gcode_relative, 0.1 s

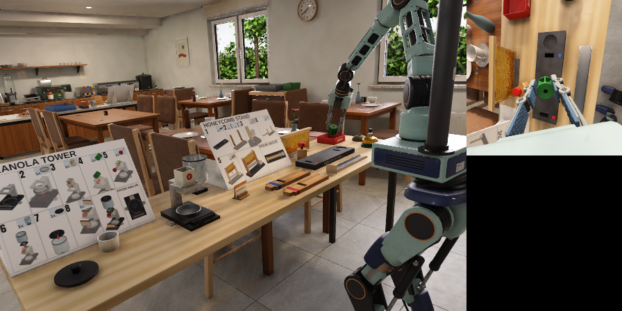R 529 -180 170, 37 -19 -91, -85 -47 -25, 35. Base. Camera -509 1102 490, 80 -53 -26, -57 -82 -6

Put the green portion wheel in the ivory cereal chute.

G91 G1 X-2.6 Y22.7 Z3.8 A-1.5 B-1.9 C1.4 S21.7
